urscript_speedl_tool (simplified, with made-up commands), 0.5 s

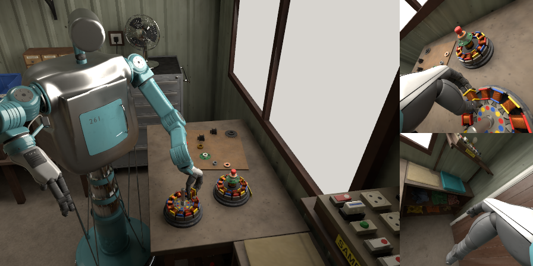R -344 523 513, 0 100 0, 79 0 -62, 96, tips 15 -12 123, 21 106 124, 4 106 125. L -13 873 909, -15 97 -19, -60 -24 -76, 29, tips 15 -25 124, 24 -69 125, 7 -69 125. Base. Camera 960, 1 54 84, 100 -2 0

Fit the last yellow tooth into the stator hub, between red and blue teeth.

right: speedl(in_tool([0.000, 0.000, 0.000, 0.00, 0.00, 0.00]), a=5)
right: rq_move(0)
right: set_thumb([0.000, 0.000, 0.000])
right: set_index([0.000, 0.000, 0.000])
right: set_middle([0.000, 0.000, 0.000])
left: speedl(in_tool([0.001, -0.001, 0.019, -0.01, 0.01, 0.00]), a=5)
left: rq_move(218)
left: set_thumb([0.000, 0.000, 0.000])
left: set_index([0.000, 0.000, 0.000])
left: set_middle([0.000, 0.000, 0.000])
set_base([0.000, 0.000, 0.000])
